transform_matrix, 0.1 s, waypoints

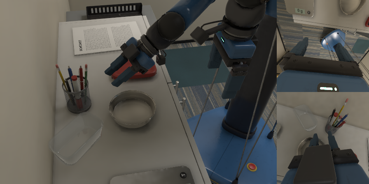R 533 -315 147, 63 -46 -63, -39 -88 25, 35. L 492 -18 266, 1 -4 -100, -74 -67 2, 94. Camera 1016 107 707, -59 -41 -70, -57 82 1
right matrix: 0.671 -0.392 0.629 0.533 -0.086 -0.884 -0.459 -0.315 0.736 0.254 -0.627 0.147; gripper: 0.035
left matrix: 0.674 -0.738 0.012 0.492 -0.737 -0.674 -0.042 -0.018 0.039 0.019 -0.999 0.266; gripper: 0.094

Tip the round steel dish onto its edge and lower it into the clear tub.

right matrix: 0.605 -0.360 0.710 0.508 -0.259 -0.932 -0.252 -0.321 0.753 -0.032 -0.657 0.099; gripper: 0.038
left matrix: 0.674 -0.738 0.013 0.491 -0.737 -0.674 -0.041 -0.018 0.039 0.019 -0.999 0.267
